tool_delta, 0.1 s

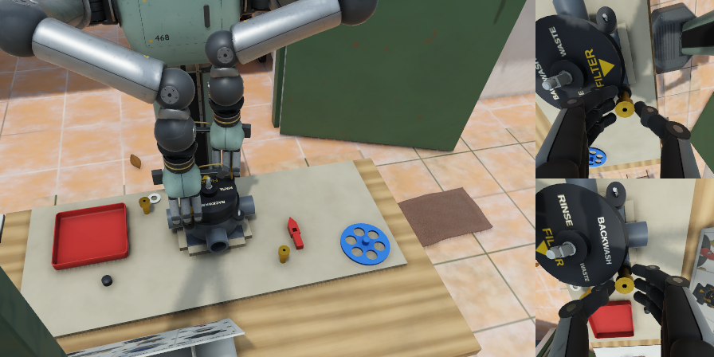R -148 774 620, -1 100 1, 22 1 -98, 25, tips 0 -22 145, 23 19 146, 0 21 147, -23 20 146. L -62 775 765, 0 100 2, 4 -2 100, 26, tips 0 22 145, 23 -18 146, 0 -22 147, -23 -19 146. Base. Camera 930, 3 73 68, 100 -4 0

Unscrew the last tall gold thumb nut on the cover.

R500500501500500477482t500520492i500491497m500488496r500491497 L500500500501500524511t500507499i500492500m500495499r500493500 B500500500
